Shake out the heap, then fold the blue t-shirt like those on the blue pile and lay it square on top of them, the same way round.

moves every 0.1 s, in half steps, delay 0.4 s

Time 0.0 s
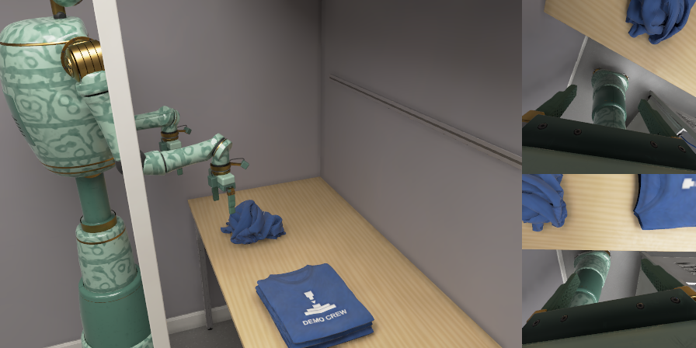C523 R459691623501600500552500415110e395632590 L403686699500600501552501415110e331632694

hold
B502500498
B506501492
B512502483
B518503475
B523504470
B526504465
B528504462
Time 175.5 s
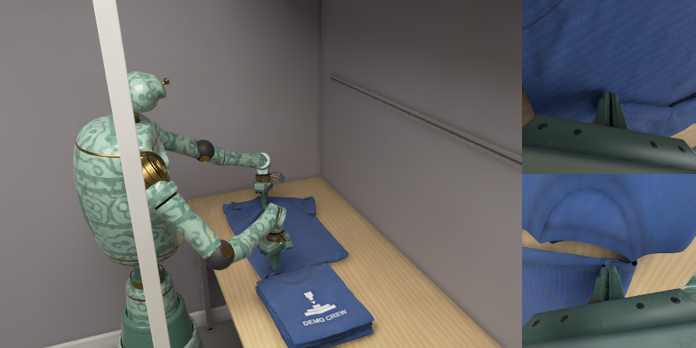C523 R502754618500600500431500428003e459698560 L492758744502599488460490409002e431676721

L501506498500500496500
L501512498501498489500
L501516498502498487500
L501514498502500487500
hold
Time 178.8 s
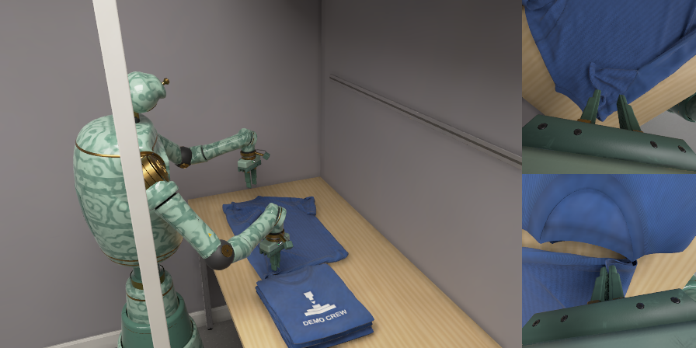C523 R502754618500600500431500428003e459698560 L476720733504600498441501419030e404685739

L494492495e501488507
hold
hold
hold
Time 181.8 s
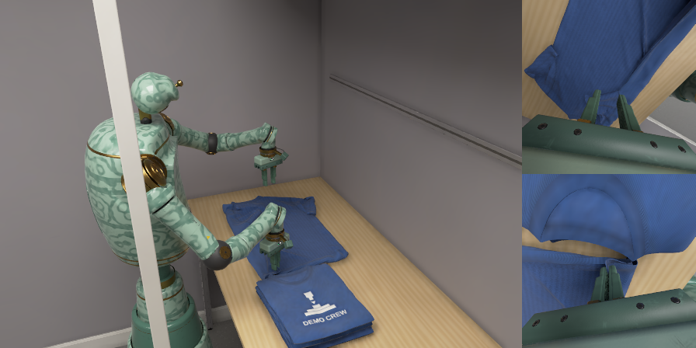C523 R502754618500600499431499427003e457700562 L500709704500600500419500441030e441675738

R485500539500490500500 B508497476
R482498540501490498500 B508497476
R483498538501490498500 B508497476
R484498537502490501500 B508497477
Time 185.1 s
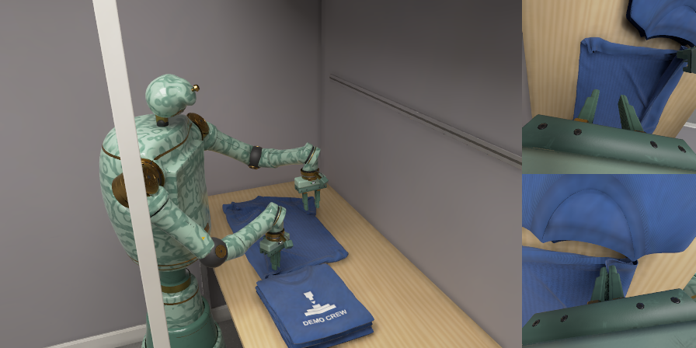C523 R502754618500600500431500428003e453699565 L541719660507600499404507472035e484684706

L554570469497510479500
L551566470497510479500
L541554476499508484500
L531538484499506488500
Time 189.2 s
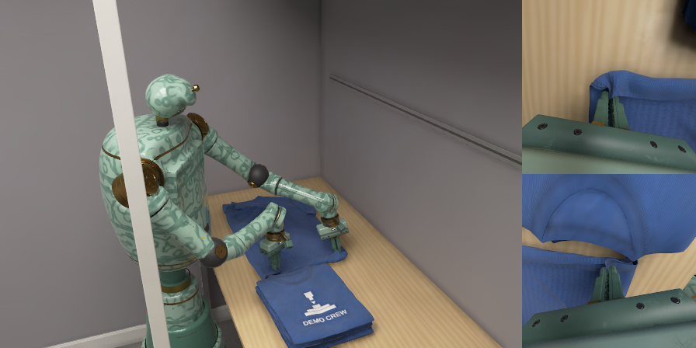C523 R502754618500600500431500428003e453699565 L563762652521597492403519485004e487690683

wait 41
R489490499 L501492498498492499500
R480482499 L504482496497484501500
R471472496 L506474492496476500500
R464466495 L508468488496470500500
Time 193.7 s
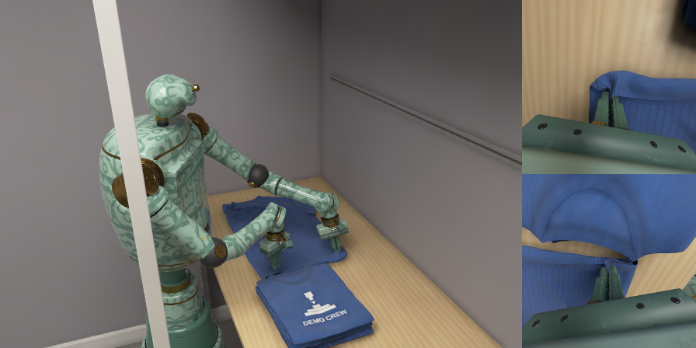C523 R502754618500600500431500428003e453699565 L563762652521597492403519485004e487690683

R460466495 L507466490495468502500
R462468496 L508464488493468501500
R463472497 L507468490493468501500
R468476497 L507470490493466501500
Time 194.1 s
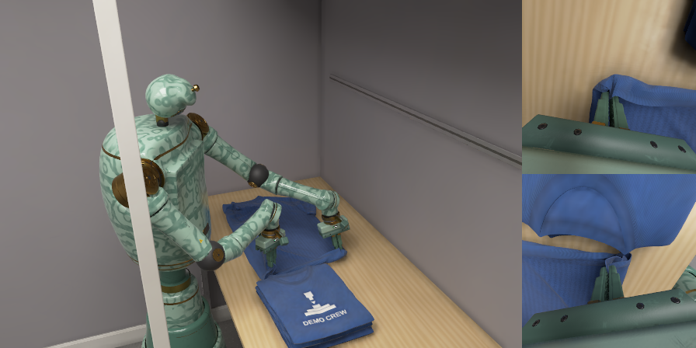C523 R496748617501600500431501428003e450701562 L564757651522597493407519469004e487689683

R468480497498500504500 L506470492493466501500
R468484497497500505500 L506472492493468501500
R470486498496500507500e512492486 L505474494493468501500
R471486499498500508500e528482476 L505474494493468501500
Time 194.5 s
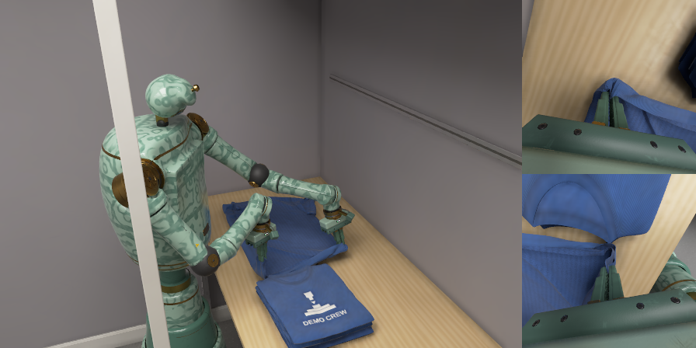C523 R488742617500600500431500428003e447704560 L566750649523597493417516446004e488689682

R472486497498500508500e528480476 L506474492491468500500
R472486497498500508500e530478477 L506476492491468500500
R474486503499498506500e551460470 L504476493493468501500
R476490499498498508500e569438461 L503476495493466501500
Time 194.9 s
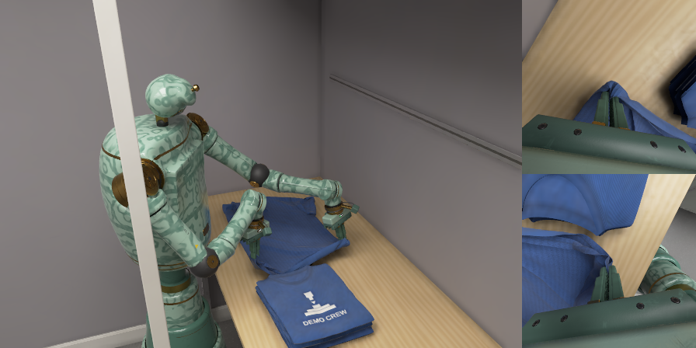C523 R482739616496600498431496428003e449702557 L567744647524597493433512427004e488688681

R478492495497500510500e564436467 L504478496493466501500
R478494495498502508500e545448478 L504480496491468500500
R483496498499500506500e528466489 L502484496493476501500
R489498499500500504500e516480495 L501488498496482500500
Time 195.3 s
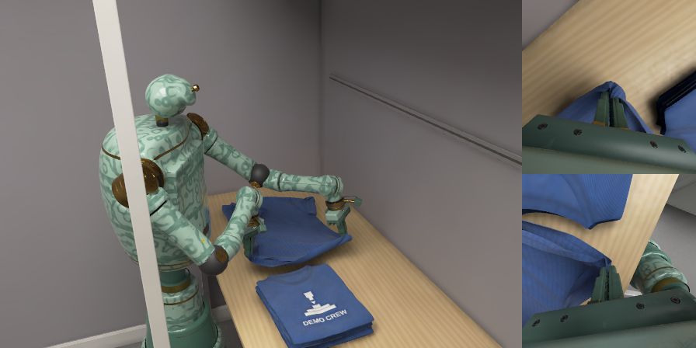C523 R476736616492600497432492427003e459694551 L568739646526596494453507412004e488688679

L501494498498490499500
R498500499499500502500
R498498499
hold
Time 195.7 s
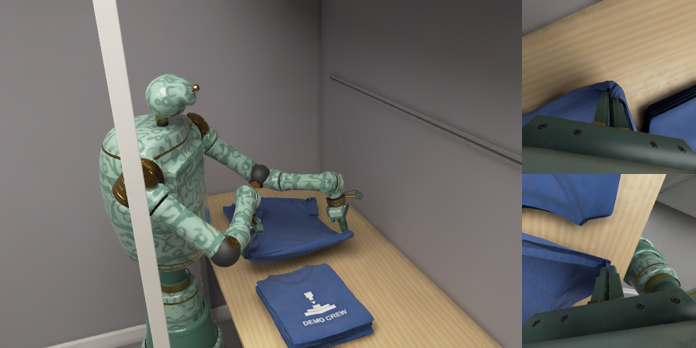C523 R473735616488599496432489428003e466686548 L569736645527596494471502404004e489688678

hold
hold
hold
hold
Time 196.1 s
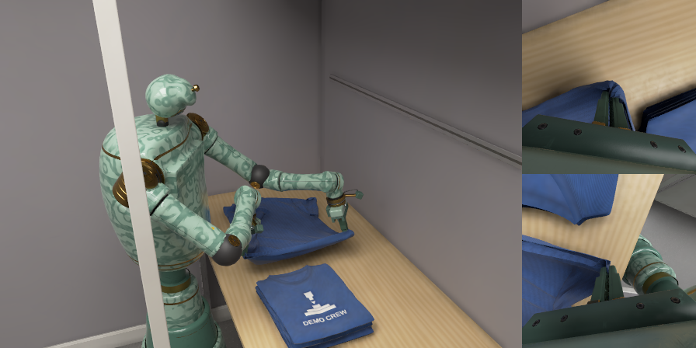C523 R473735616487599496432488428003e466686548 L569736645527596494472502404004e488688678

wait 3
R500508496 L499506497497494501500
R503516490 L501516494496488500500
R505526487501500498500 L504530488494480499500
R505532482502500496500 L505538485491476500500
R503536481502500496500 L505540485491474500500
R504538484502498496500 L505538487492474498500
R505538487501500494500 L505540487492474498500
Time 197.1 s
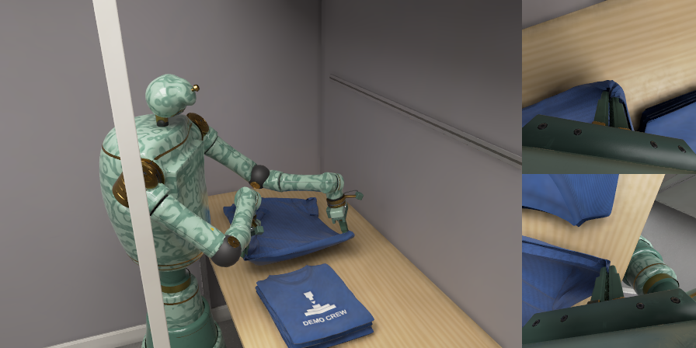C523 R473738614487599496432488428003e464688546 L570738644527596494478500403004e488688676

R504538488501500494500 L506540488490474497500
R502538487503500495500e471524490 L506540488488472496500
R501536489503500495500e471522492 L504538488491474495500
R501530494e480516495 L505530491493480496500
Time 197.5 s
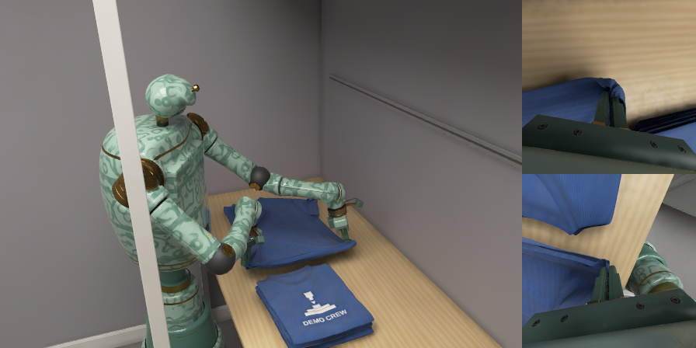C523 R474745611489599497432490428003e460691544 L571746642528596493494494400004e488688673

R500522496500500496500 L504522493495486497500
R499512497501500498500 L501512498496492498500
hold
hold
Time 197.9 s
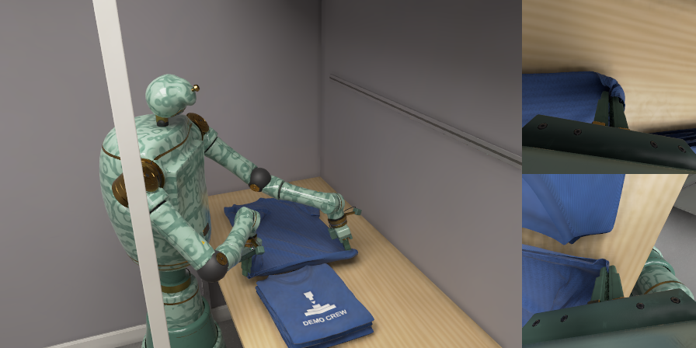C523 R475754608494600498431494428003e454696542 L572756639532594492516487402004e489687668

hold
L500500500
hold
R500498500
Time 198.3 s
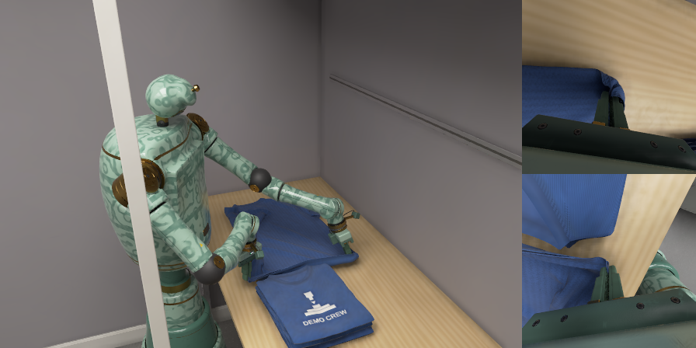C523 R475756608495600498431495428003e453697541 L572758638533594492520484403004e489687667

R500496500
R504488502501500498500
R510478503500502496500
R518466505500504496500
R529460510501504494500
R540466514503506495500
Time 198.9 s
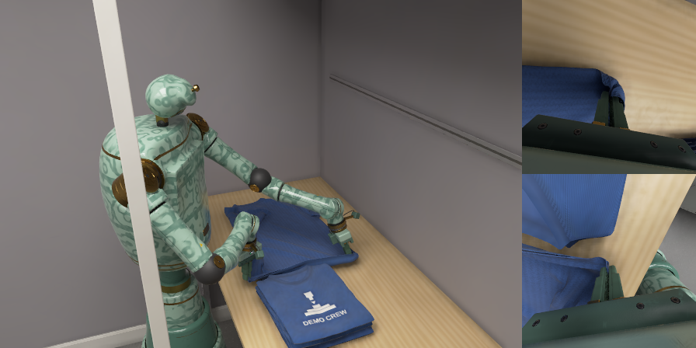C523 R475756608495600499431496428003e454697541 L572758638533594492520484403004e489687667

R546474515502508496500
R550482516501510498500
R550490516500510500500
R551500519500512500500
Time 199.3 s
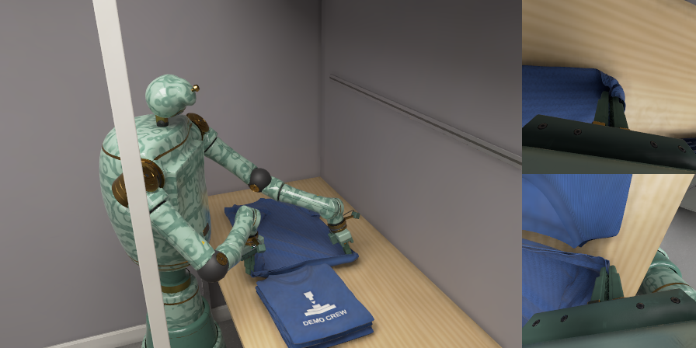C523 R480749610499600499429499430003e458694542 L572758638533594492520484403004e489687667

R550508516499514497500
R548518516499514497500
R544528515501514498500
R538536513501514498500
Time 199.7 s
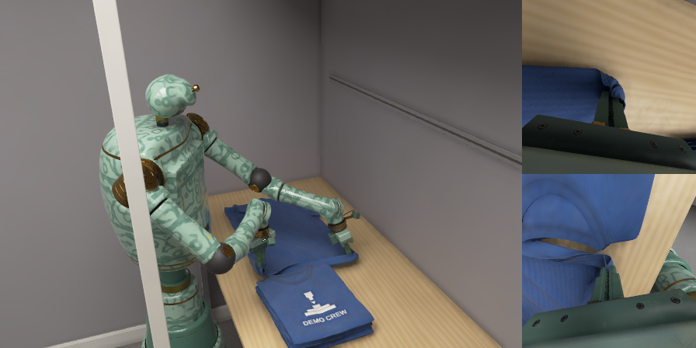C523 R491746613499600500424499435003e462691549 L572758638533594492520484403004e489687667

R532540512501512498500
R523534507501510498500
R513526505502508496500
R506516501
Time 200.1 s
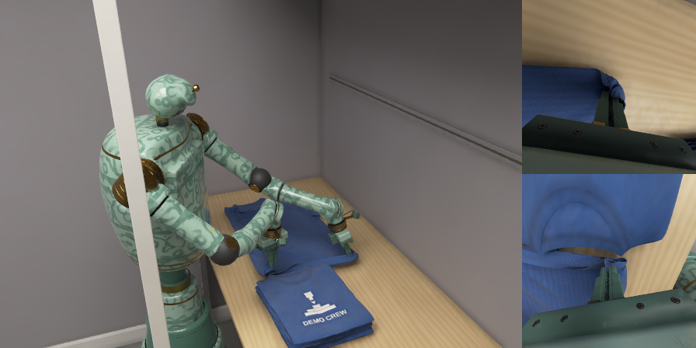C523 R501751617499600499418499443003e463690557 L572758638533594492520484403004e489687667

hold
hold
hold
hold
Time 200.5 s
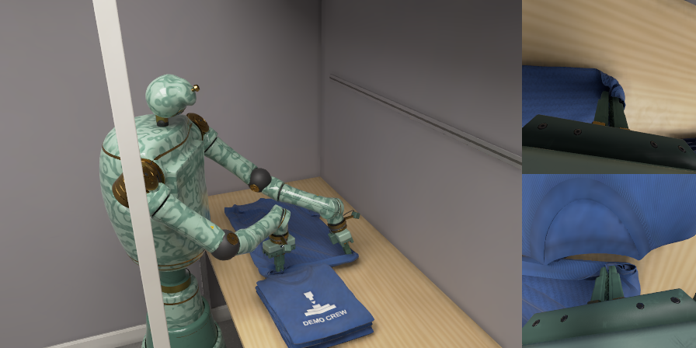C523 R505757618500600500414500449003e463690561 L572758638533594492520484403004e489687667

hold
R503506499
R504512497
R505514498497502501500
R506516496
hold
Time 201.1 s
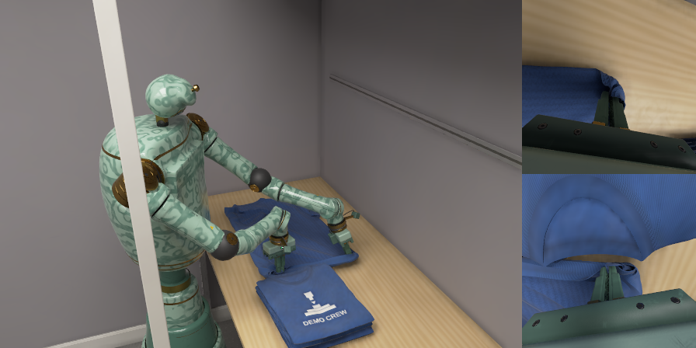C523 R506758618500600500414500449003e463690562 L572758638533594492520484403004e489687667

hold
R498500499
hold
hold
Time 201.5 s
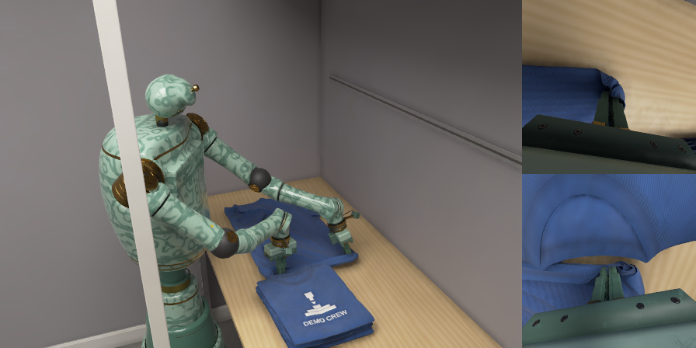C523 R507761618500600499414499450003e463690564 L572758638533594492520484403004e489687667

hold
hold
hold
R500500500500500500525
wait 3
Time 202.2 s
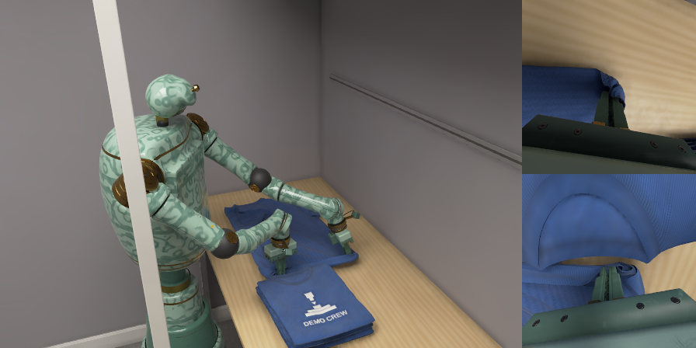C523 R507761618500600499414499450003e463690563 L572758638533594492520484403004e489687667

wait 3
R498480499501498498500
R496460498501496498500
R496438496500492500500
R494426495500488500500
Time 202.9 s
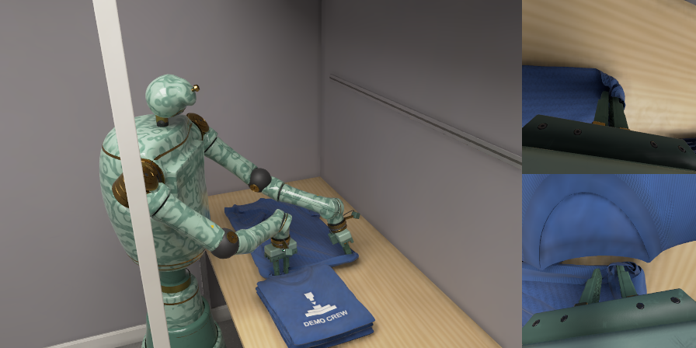C523 R507761618500600499414499450028e463690564 L572758638533594492520484403004e489687667

R493428487499478497500
R492440480496470498500
R494450472495468497500
R495456466493466496500
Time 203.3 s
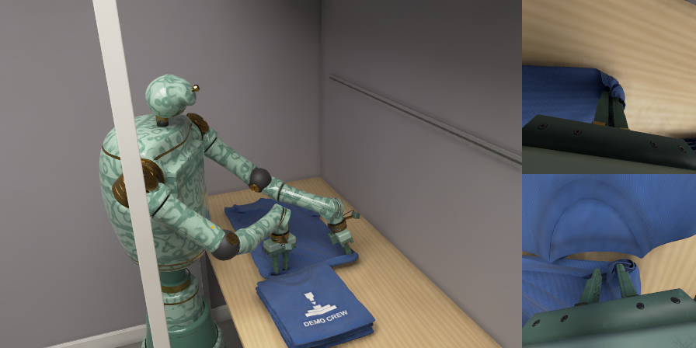C523 R506751618501600500416501446028e465689558 L572758638533594492520484403004e489687667

R495460462493466496500
R495466462496466496500
R493472465496466496500
R493476470496466494500
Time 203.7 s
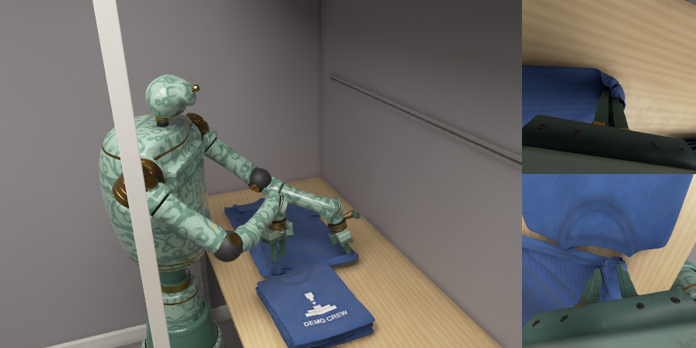C523 R505740614503600499427502432028e466686553 L572758638533594492520484403004e489687667

R494478472497466492500
R493480474497468492500
R492480476497468492500
R492482476498468490500
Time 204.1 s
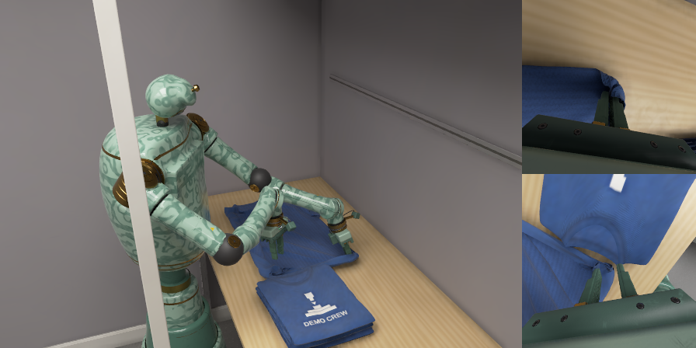C523 R504731605509600496449501414028e467683542 L572758638533594492520484403004e489687667

R492482476498468490500
R490484475498468490500
R492484476498468490500
R491486478500468491500
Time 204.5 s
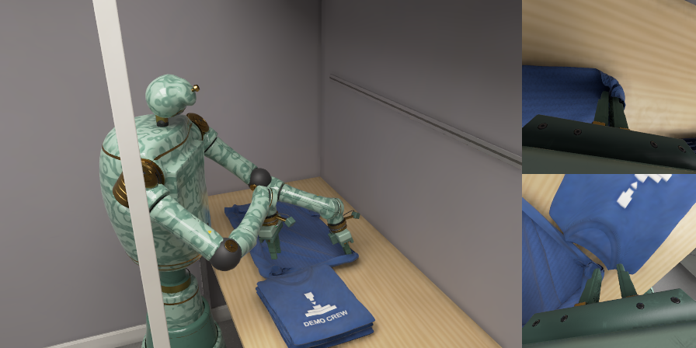C523 R502727600515599498469503405028e466682536 L572758638533594492520484403004e489687667

R490488479500468491500
R489492478498468490500e473508469
R488492480498468490500
R489494481498468490500
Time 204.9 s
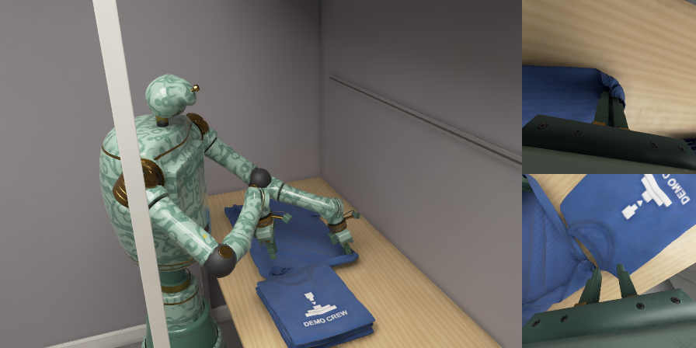C523 R501723595524597502496503400028e461682526 L572758638533594492520484403004e489687667

R492496485499474493500
R494498490498482495500
R496498496499492497500
hold
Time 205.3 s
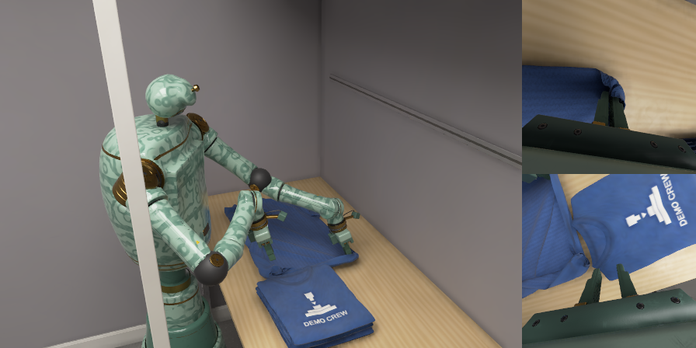C523 R499722591529595507517502402028e457683521 L572758638533594492520484403004e489687667

hold
R500500500500500500500
hold
hold
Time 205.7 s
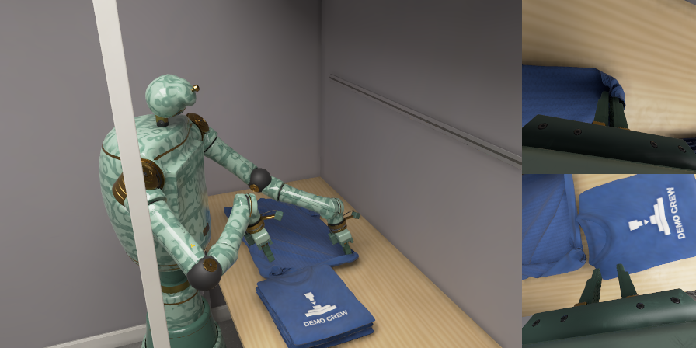C523 R497721588532594511531500405028e454683516 L572758638533594492520484403004e489687667

L499490497499492502500
L496480494496486503500
L494470490493478505500
L488466489492472507500
L487464487493470510500
L482466486493470510500
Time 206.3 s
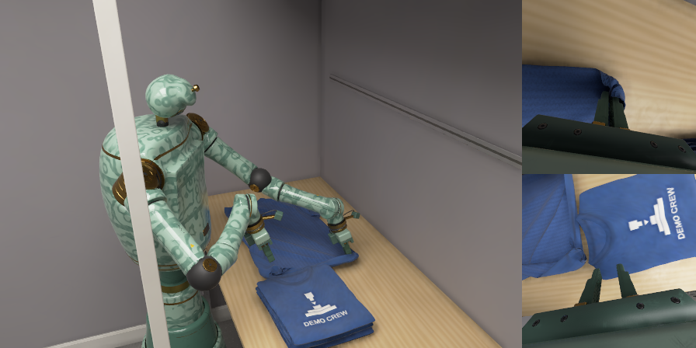C523 R497721588532594511531500405028e454683516 L572757638533594492522484404004e489687667

L480466483492470507500
L474470485492468507500
L471472486494468508500
L470476485494470508500
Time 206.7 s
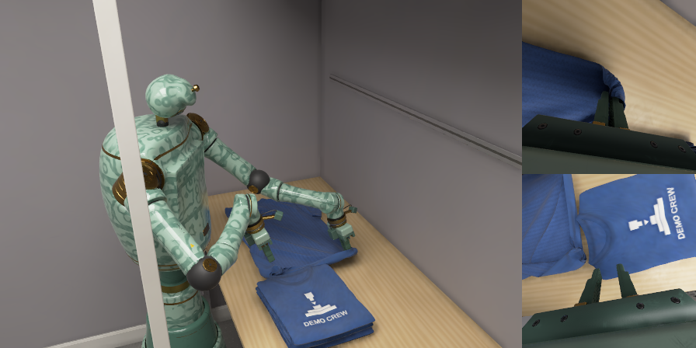C523 R497721588532594511531500405028e454683516 L570750635529595493543481412004e487689666

L467482485494470508500
L465486485494468508500e483512485
L464490486495468509500e483512485
L464492486495468509500
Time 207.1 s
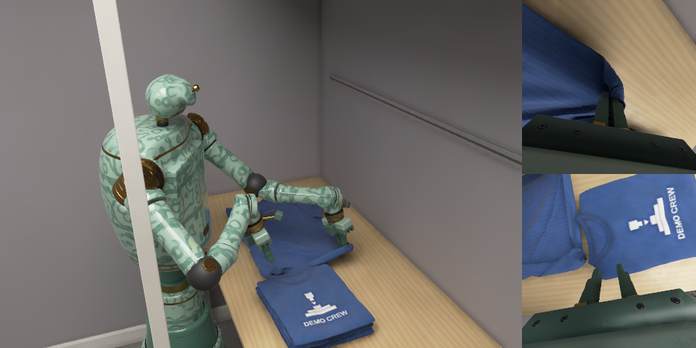C523 R497721588532594511531500405028e454683516 L565743632526596494563479426004e483692663

L463498488495468509500
L462502490495468509500
L462508492496470507500
L462510492496470507500
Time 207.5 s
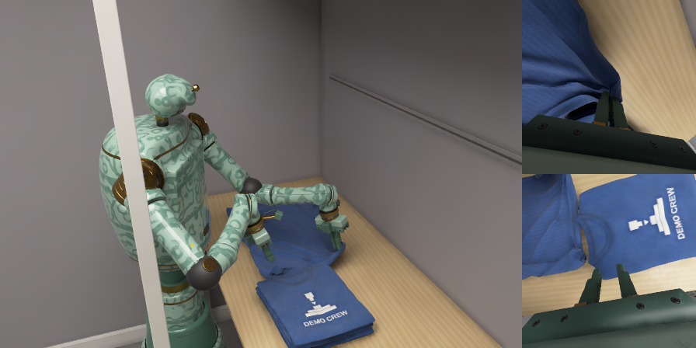C523 R497721588532594511531500405028e454683516 L557741629521598495580480443004e479695660

L466514492496468507500
L469516495496468507500
L469522495496468507500
L470528498498470508500
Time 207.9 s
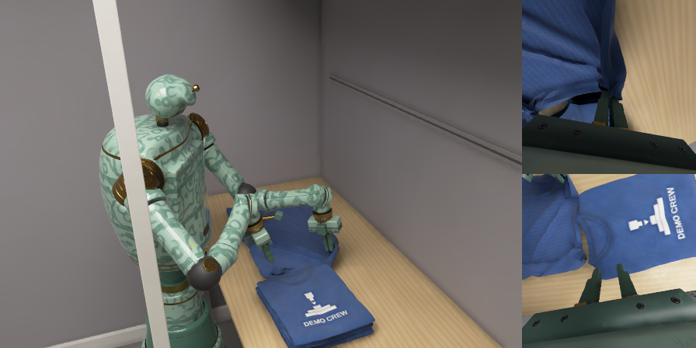C523 R497721588532594511531500405028e454683516 L550742627517598496592483464004e473699655

L468538502500476509500
L470546502500482509500
L476542503501488507500
L484532505502492505500e495506511
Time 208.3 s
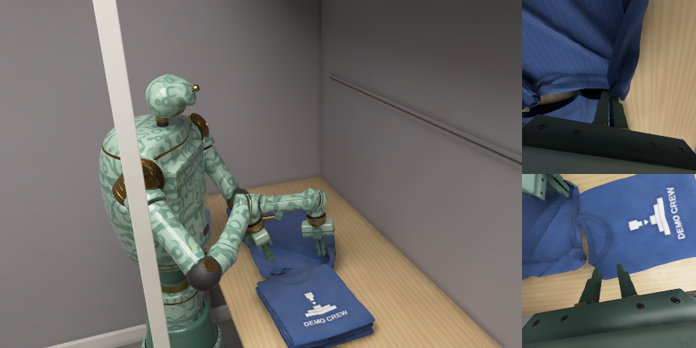C523 R497721588532594511531500405028e454683516 L543746626513599497598487488004e467701651

L492516503
hold
hold
L499500502
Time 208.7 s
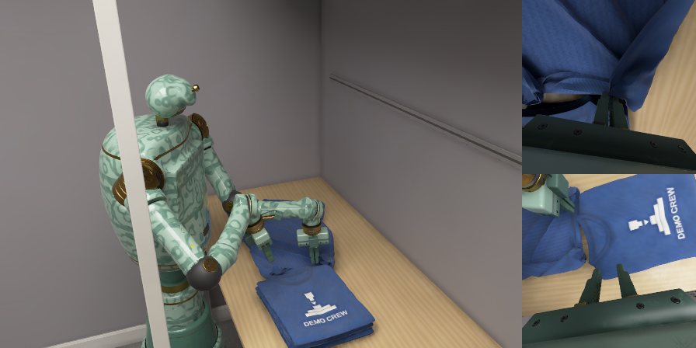C523 R497721588532594511531500405028e454683516 L537755626507600498600493500004e465702652

hold
hold
hold
hold
L502498501
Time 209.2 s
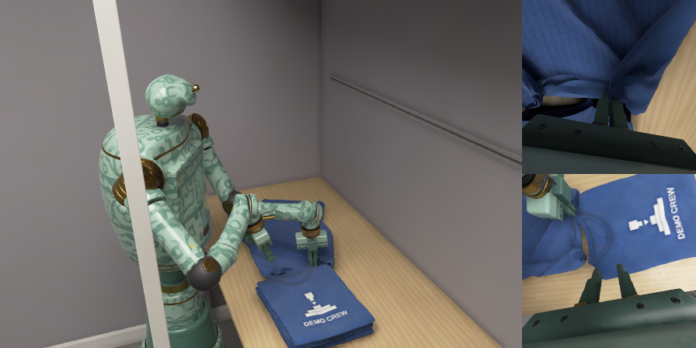C523 R497721588532594511531500405028e454683516 L537756627506600499600494501004e465703652

hold
hold
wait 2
L494506499
L487514498
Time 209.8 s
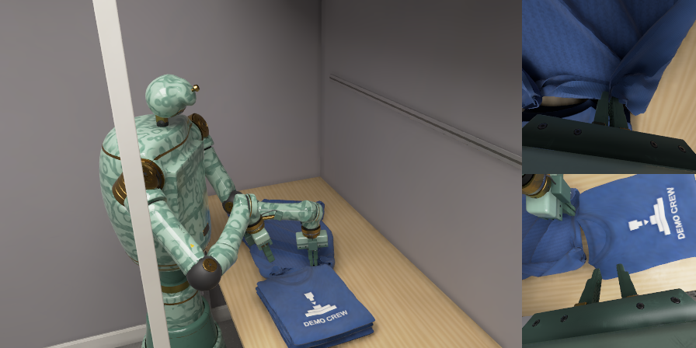C523 R497721588532594511531500405028e454683516 L537756627506600499600494501004e465703652

L485518499498500499500
L487516500
L491508500
hold
L498500499
hold
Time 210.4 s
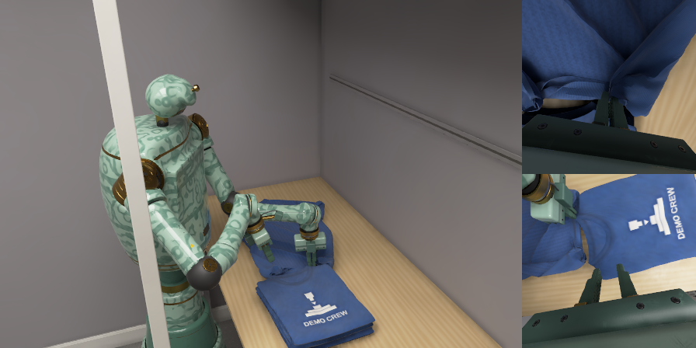C523 R497721588532594511531500405028e454683516 L535759627507600498600493501004e463704653

hold
hold
hold
L501498498
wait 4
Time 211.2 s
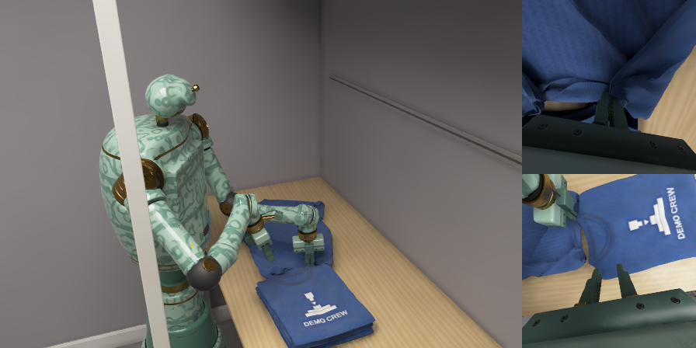C523 R497721588532594511531500405028e454683516 L534760627507600498600493501004e462704653

hold
L498500499500500500522
hold
hold
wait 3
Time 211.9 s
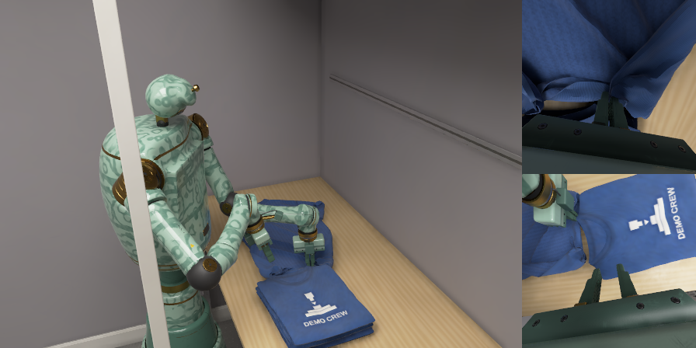C523 R497721588532594511531500405028e454683516 L534760626507600498600493501024e462704653

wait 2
L499480502
L499458502e500500500
L498436504503502499500e504498502
L499422511504506497500e504496497
L499424529507516495500e496502498
L496436552510524494500e490508506
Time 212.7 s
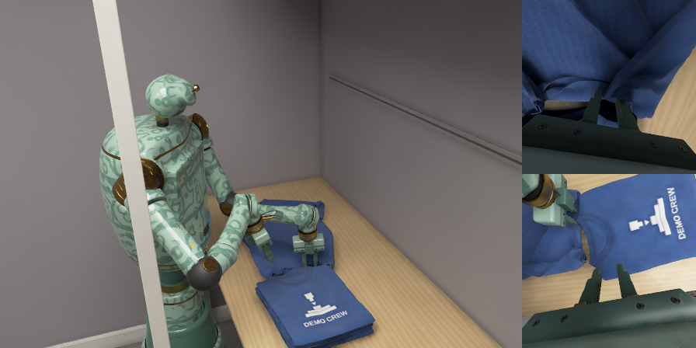C523 R497721588532594511531500405028e454683516 L534757626507600498600493501026e462704653

L495450572510526494500
L496458583508524493500
L495466589508522493500
L494470591508522493500e491514540
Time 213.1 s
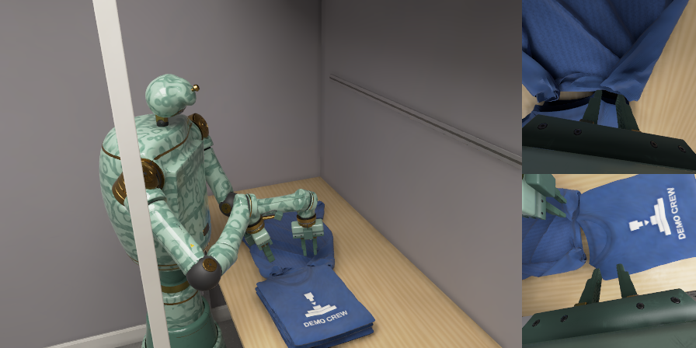C523 R497721588532594511531500405028e454683516 L533742631510599501599490492026e461705653

L493476593509520496500e493514550
L495482594509520496500e493512553
L498486593508522493500e491512558
L498490593508522493500e490510569
